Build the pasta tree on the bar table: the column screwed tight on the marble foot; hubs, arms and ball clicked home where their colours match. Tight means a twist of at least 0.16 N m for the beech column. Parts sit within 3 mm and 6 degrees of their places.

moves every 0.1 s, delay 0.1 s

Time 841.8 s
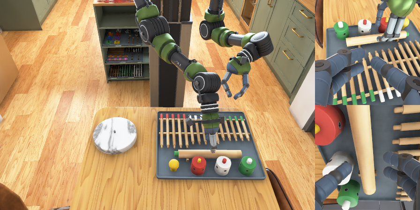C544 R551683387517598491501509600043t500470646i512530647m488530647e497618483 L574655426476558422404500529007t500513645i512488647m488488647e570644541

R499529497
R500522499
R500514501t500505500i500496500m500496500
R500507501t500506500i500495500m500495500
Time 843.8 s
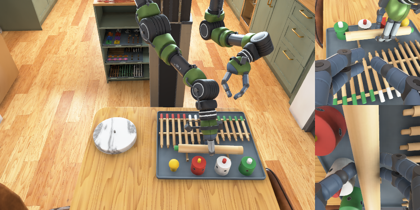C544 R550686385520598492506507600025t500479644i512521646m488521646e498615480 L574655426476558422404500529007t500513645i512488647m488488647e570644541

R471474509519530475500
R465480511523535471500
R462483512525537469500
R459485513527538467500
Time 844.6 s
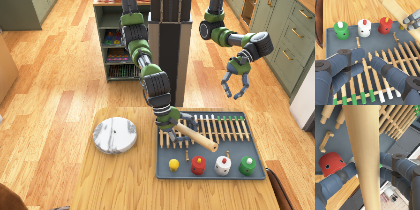C544 R529673392575566498554439558025t500479644i512521646m488521646e477627487 L574655426476558422404500529007t500513645i512488647m488488647e570644541

R453489513530536467500
R453489513531536468500
R453488514532535468500
R453488514532534469500
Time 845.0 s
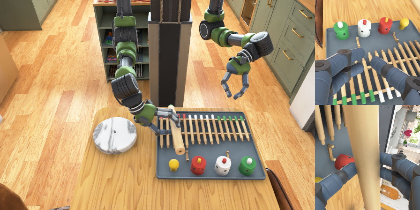C544 R514669396591537480540409510025t500479644i512521646m488521646e466633495 L574655426476558422404500529007t500513645i512488647m488488647e570644541

R453487515533533469500
R452486516534532469500
R450485517535531468500
R448484518536529467500
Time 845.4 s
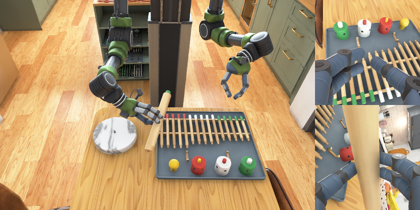C544 R498664400587517455501406466025t500479644i512521646m488521646e459638504 L574655426476558422404500529007t500513645i512488647m488488647e570644541

R446484518537527467500
R444484519537526467500
R442485519537524467500
R440486520537523466500
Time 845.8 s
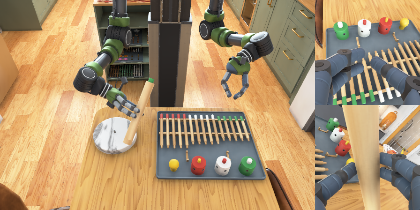C544 R480659405574511433454436439025t500479644i512521646m488521646e455641514 L574655426476558422404500529007t500513645i512488647m488488647e570644541

R441487520536521467500
R449493520532517471500
R459498517526512476500
R474504512517507484500
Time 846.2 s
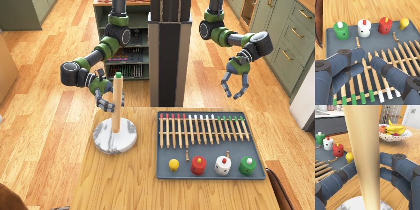C544 R461655411561515423424484437025t500479644i512521646m488521646e453642520 L574655426476558422404500529007t500513645i512488647m488488647e570644541

R486506507509504491500
R495506503
hold
Rt500528488
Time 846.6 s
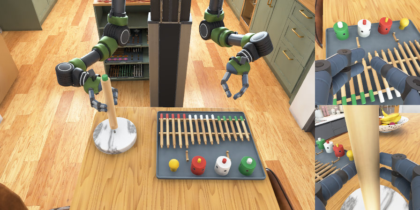C544 R456657414559517422420500440025t500479644i512521646m488521646e452642521 L574655426476558422404500529007t500513645i512488647m488488647e570644541

hold
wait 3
R502499501
hold
hold
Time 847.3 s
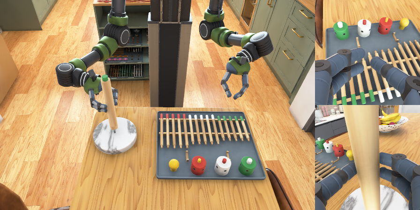C544 R456658413559517421420500440025t500479644i512521646m488521646e452642522 L574655426476558422404500529007t500513645i512488647m488488647e570644541

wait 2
R500502500
R500506498501500500500
R500510497
R500511498
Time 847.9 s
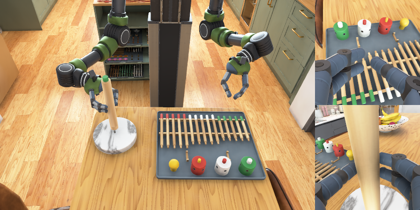C544 R456658413559518421420500440025t500479644i512521646m488521646e452642521 L574655426476558422404500529007t500513645i512488647m488488647e570644541

R500512499
R500511500
R500509501500500501500
R500508501500501501500
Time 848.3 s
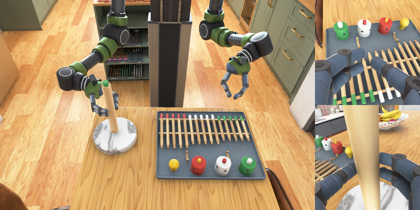C544 R456663412559518422420500440025t500479644i512521646m488521646e451642520 L574655426476558422404500529007t500513645i512488647m488488647e570644541

R501505501500506501500t500527488i500475489m500475489
R503503501501513500500
R505502502501524500500
R506502502501533500500
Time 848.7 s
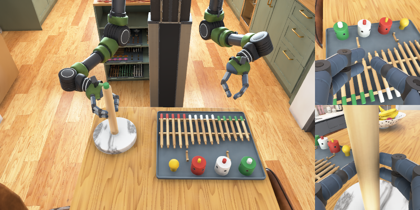C544 R456664412555518419417500444025t500479644i512521646m488521646e452643522 L574655426476558422404500529007t500513645i512488647m488488647e570644541

R507501502500538500500
R507501502500539500500 L499500500
R506501501500537500500 L491503499500502501500
R506502501500535500500 L480506497501504501500
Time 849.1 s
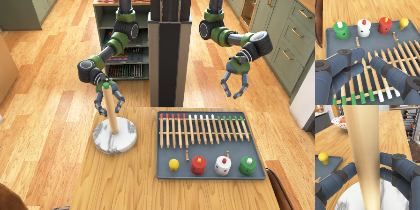C544 R456664412520519404402500480025t500479644i512521646m488521646e462645541 L574655426476558422404500529007t500513645i512488647m488488647e570644541

R505502501500534500500 L461511496501508502500
R504502500500531500500 L444515495502510503500
R504502501500525500500 L430518496502513503500
R503502501500517499500t500521493i500481493m500481493 L423520496502514503500
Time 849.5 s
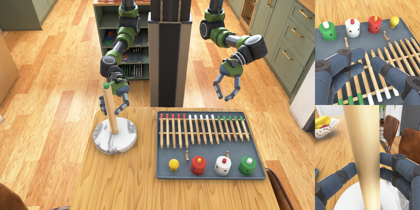C544 R457664412482519404402499518025t500479644i512521646m488521646e464643553 L563658425470558424407498535008t500513645i512488647m488488647e571644541

R502501501499511499500t500507498i500493498m500493498 L419521496501514503500
R502501501499507499500t500499500i500501500m500501500 L418521497501513502500
Rt500498500i500502500m500502500 L418521498501513502500
R501500501500501500500t500497500i500503500m500503500 L418520499500512501500
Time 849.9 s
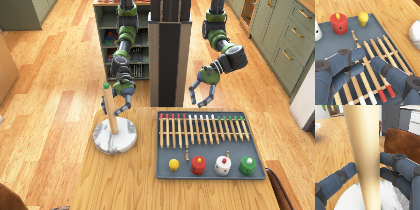C544 R457665412466518408406500534028t500478645i512523646m488523646e463643555 L537665424458559431413495549008t500513645i512488647m488488647e572645539

R501495500502497500500t500496500i500503500m500503500 L417519500500511501500
R500490500504493499500t500495500i500505500m500504500 L417519500499510500500
R499484500508487498500 L417519501499509500500
R498480500511481498500t500497501i500502500 L417519501498508499500
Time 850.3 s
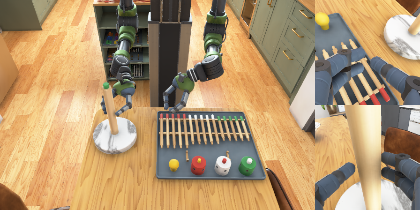C544 R458664412468520407406500533036t500474645i512527646m488527646e463643555 L510672423449559437420494559008t500513645i512488647m488488647e571645532

R497475500515477498500 L417519502497507498500
R496472501518474498500 L419519502497506498500
R496470501520471500500t500504500i500497500m500497500 L431522503497505498500
R496469501521469501500t500501500i500498500m500498500 L445525503497504499500
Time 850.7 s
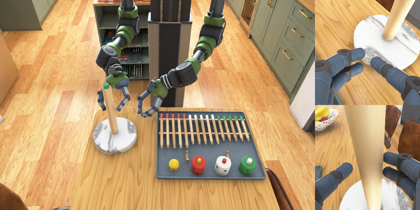C544 R458657412491534407400500510041t500471646i512529646m488529646e464644549 L482679424445558440425497566008t500513645i512488647m488488647e565643523

R496469501522468503500t500504499i500497500m500497500 L466528503498502499500
R496469501522469505500t500499500i500500501m500500501 L483527502
R496473501519474506500i500501500m500501500 L495524502
R496478502515480505500i500501500m500501500 L500519501
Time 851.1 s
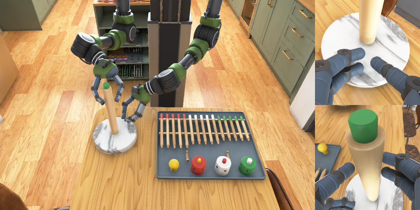C544 R457648412521556419403499475036t500474645i512526647m488526647e458644529 L468688425445558440427500568008t500513645i512488647m488488647e559642517

R498486502509488503500 L501514501
L502515503
hold
Lm500497502
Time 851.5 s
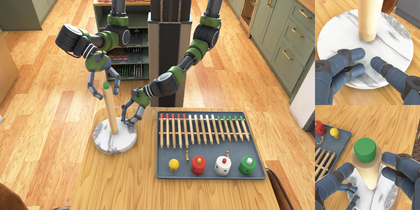C544 R456642413531566432409499458038t500472646i512527647m488527647e452641516 L467690424444556439427501568007t500513645i512488647m488490645e559641516

hold
Lm500496503
hold
Lm500495504
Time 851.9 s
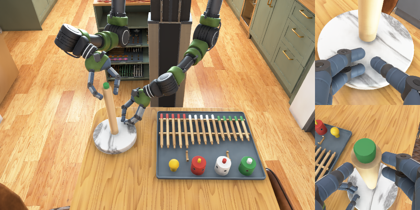C544 R456642413531567432409500458038t500472646i512527647m488527647e452641515 L467690424444556439426501568007t500513645i512488647m488490644e559641516

hold
L501514504m500494505
R500500499
Lm500493505
hold
Lm500492505
hold
R499500499 Lm500491505
hold
Rt500505500i500495500m500495500 Lm500490506
R500500500500502500500
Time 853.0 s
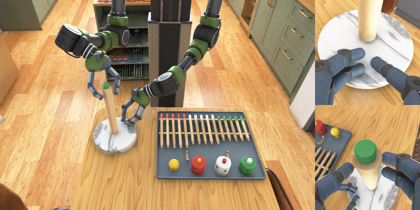C544 R456642412531567432409500458038t500472646i512527647m488527647e452641515 L467690424444556439426501568007t500513645i512488647m488490646e559641516

R500501500500507500500t500505500i500495500m500495500 Lm500489506
R501501500501513500500t500503499
R502501500501524500500t500508497i500493498m500493498 Lm500488505
R504501500500536500500t500512496i500490497m500490497
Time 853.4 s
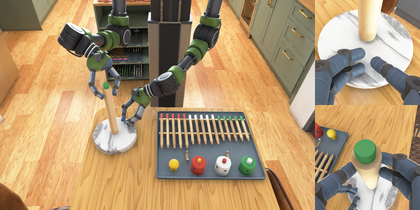C544 R456642412525567430406500466028t500477645i512523647m488523647e453641517 L467690424444556439427501568007t500513645i512488647m488490646e559641516

R505501500500547500500 Lm500487505
R505501500500554500500t500511497i500490497m500490497
R505501499500558500500 Lm500487505
R504501498499558500500
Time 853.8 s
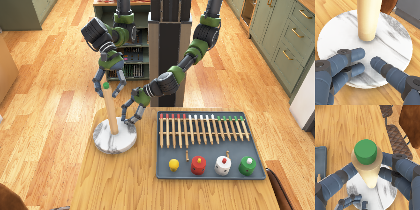C544 R457643412487568428402499518026t500479644i512522646m488521646e460644529 L467690424444556439427501568007t500513645i512488647m488489647e559641516

R504500497498557500500t500510497i500491497m500492498 Lm500487505
R504500496498556500500m500493498
R503500495498556500500t500510497i500493498m500494498 Lm500486505
R503500495499556501500
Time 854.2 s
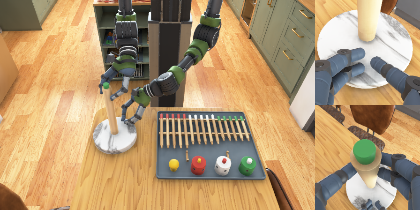C544 R458643412446568450432499573026t500478645i512521646m488520646e463644530 L467690424444556439427501568007t500513645i512488647m488489647e559641516

R502500495499552501500 Lm500485504
R501500496499543501500
R500499497499532500500t500506498i500496498m500496499
R500499499499520500500t500501500i500499500m500499500 Lm500484506
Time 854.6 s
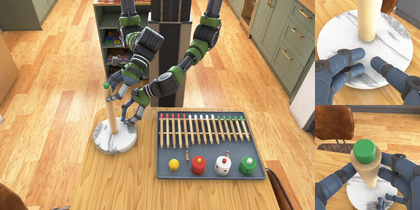C544 R458643411427567486481500598026t500478645i512521646m488520646e470640513 L467690424444556439427501568007t500513645i512488647m488489645e559641516

R499499500500507500500t500499500i500501500m500501500
R499500502500492500500t500498500i500502500m500502500
R498500503501476500500t500497500i500504500m500504500
R497501505501458500500 Lm500483506
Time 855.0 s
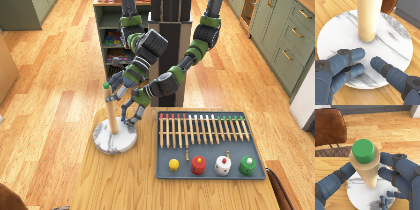C544 R458642411427567490487500599030t500475645i512523646m488522646e472639508 L467690424444556439427501568007t500513645i512488647m488489645e559641516

R496501505500446500500t500498500
R495500506499441500500i500502500m500502500 Lm500483507
R495499505499441500500t500499500m500502500
R495499503499442499500t500499500
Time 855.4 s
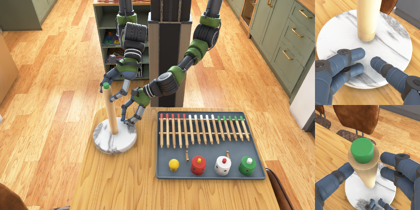C544 R457643412444567452434499575036t500473645i512526647m488525646e465644526 L467690424444556439427501568008t500513645i512488647m488488646e559641516

R495499500499443499500
R495499498499442499500
R495499497499439499500
R494499497499438499500t500504500i500495500m500496500
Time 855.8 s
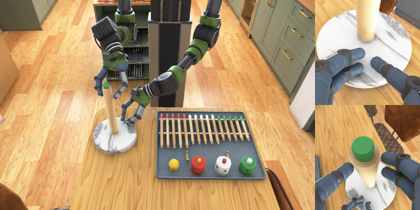C544 R457643413484568428402499521037t500472645i512527647m488527646e461644533 L467690425444556439427501568008t500513645i512488647m488488647e559641516

R493497498499445498500
R494498498499458499500t500504500i500495500m500496500
R496499499500476499500t500501500i500499500m500499500
R499500499501492500500t500506498i500495498m500496499 Lm500483505
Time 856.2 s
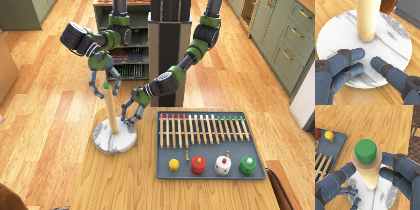C544 R456642413527566430407499463030t500476645i512523647m488523646e454642519 L467690424444556439427501568008t500513645i512488647m488488647e559641516

R501501499501507500500t500512495i500490496m500491497
R502501499501518500500t500516494i500486495m500487496
R504501500501532500500
R505501500500543500500t500516494i500485495m500487496
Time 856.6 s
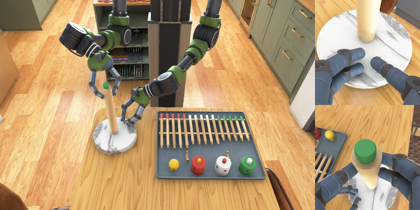C544 R456642413522567429405500470025t500479644i512522646m488521646e454642518 L467690424444556439427501568008t500513645i512488647m488488646e559641516

R505501499500552500500m500487496 Lm500483506
R505501499500556500500 Lm500483506
R505501498499558500500
R504501497499558500500
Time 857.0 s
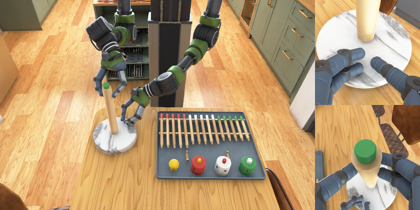C544 R457642412479568430404499527024t500479644i512521646m488520646e460644531 L467690425444556439427501568008t500513645i512488647m488488646e559641516

R504501496498557500500
R503501495498556500500
R503500495498556501500t500516495i500487496m500489497
R502500495499554501500 Lm500482506
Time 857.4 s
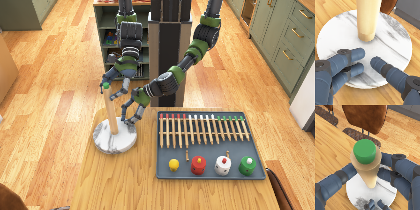C544 R458642412441567456439499579024t500479644i512521646m488520645e464644528 L467690424444556439427501568007t500513645i512488647m488488646e559641516

R501500495499547500500
R500500496499537500500t500512496i500490497m500492497
R499500498499524500500t500505499i500496499m500497499
R499500499500513500500t500499500i500501500m500501500 Lm500481506
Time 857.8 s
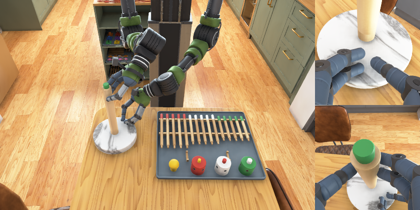C544 R458642411427567489486500599025t500478644i512521646m488520646e471640511 L467690424444556439427501568007t500513645i512488647m488489646e559641516

R499500501500498500500t500498500i500502500m500502500
R498500502500484500500t500498500i500503500m500503500
R497501504501465500500
R496502505501450500500i500502500m500502500 Lm500480506
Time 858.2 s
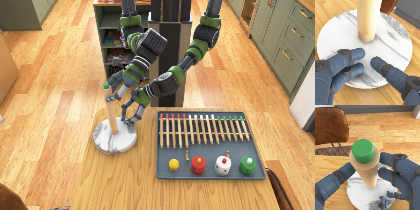C544 R458642412427567487482500598031t500475645i512523646m488522646e472639510 L467690424444556439427501568007t500513645i512488647m488489646e559641516

R495501505500442500500
R495500505499440500500t500500499
R495499504499441499500t500500499
R495499502499442499500
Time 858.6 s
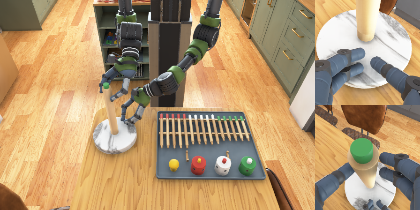C544 R457643413449568447427498569033t500474644i512525646m488523646e464644528 L467690425444556439427501568008t500513645i512488647m488488646e559641516

R495498500499442499500
R495499498499440499500
R494498497499437499500
R494498497499442498500t500500501i500501500m500502500
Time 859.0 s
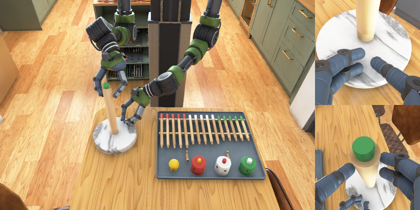C544 R457643413492568427400499510033t500474644i512525646m488523646e461644531 L467690425444556439427501568008t500513645i512488647m488487647e559641516

R494497497499452498500t500499501i500502500m500503500
R496498498499469499500t500498501
R498499499500483500500t500498501m500502501
R499500499
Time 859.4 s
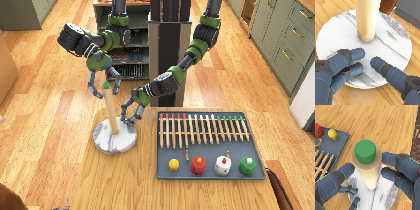C544 R456642413530566431408500460036t500473645i512526646m488526646e453641517 L467690425444556439427501568008t500513645i512488647m488488646e559641516

Lm500482506
hold
hold
hold
hold
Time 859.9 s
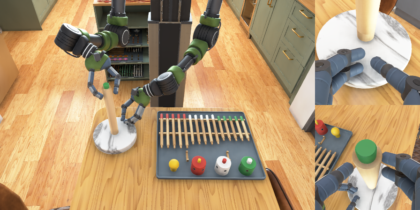C544 R456642413532567433410500457038t500472645i512527646m488527647e452641515 L467690425444556439427501568008t500513645i512488647m488488646e559641516

R500502498
R500503497
hold
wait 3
R500501498500502500500t500505500i500496500m500495500
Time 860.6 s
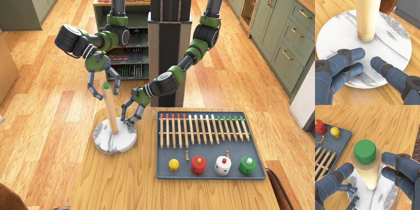C544 R456643412532567433410500457038t500472645i512527646m488527647e452641515 L467690425444556439427501568008t500513645i512488647m488488646e559641516

R500501499500504500500
R501501499500510500500t500505500i500496500m500495500
R502501499501518500500t500502500i500499500
R503501499501531500500t500509497i500494498m500493498
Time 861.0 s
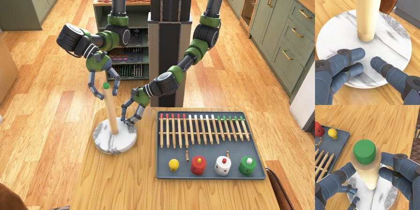C544 R456643412527567431407500463029t500476645i512523646m488523647e453641516 L467690425444556439427501568008t500513645i512488647m488488646e559641516

R505502500500542500500t500515495i500489497m500488496
R505501500500551500500t500516494i500488496m500487495
R505501499499556500500i500489497m500487496
R505501498499558500500t500513495i500490497
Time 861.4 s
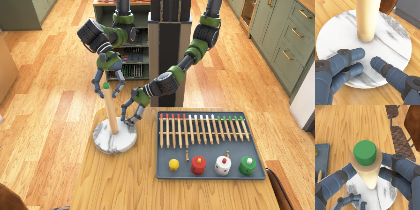C544 R457643412492568427400499510025t500479644i512521646m488521646e459644528 L467690425444556439427501568008t500513645i512488647m488488647e559641516

R505501498499557500500t500512496i500491498m500488497
R505500496499556500500m500489497 Lm500482506
R504500495498556500500i500492498m500490497
R504500495498556500500
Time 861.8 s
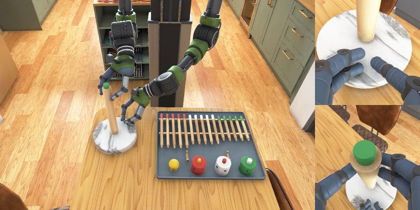C544 R457643412450568447427499568025t500478644i512520646m488521646e463644531 L467690425444556439427501568008t500513645i512488647m488488646e559641516

R503500494498555501500t500512497i500493498m500491497
R502500495499547500500t500511497
R502500496499537500500t500509497i500494498m500492497
R501500497500525500500t500504499i500497499m500497499
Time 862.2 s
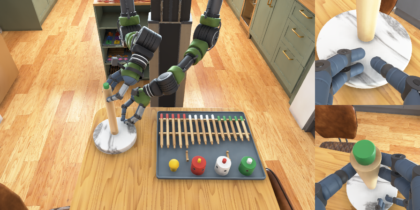C544 R458643411428567483476500597025t500478645i512520646m488521646e469641515 L467690424444556439427501568008t500513645i512488647m488488646e559641516

R500499498500514500500t500499500i500501500m500501500
R500499500500500500500t500498500i500502500m500502500
R500500501500485500500t500497500i500503500m500503500
R498501503501467500500t500497500i500503500m500503500
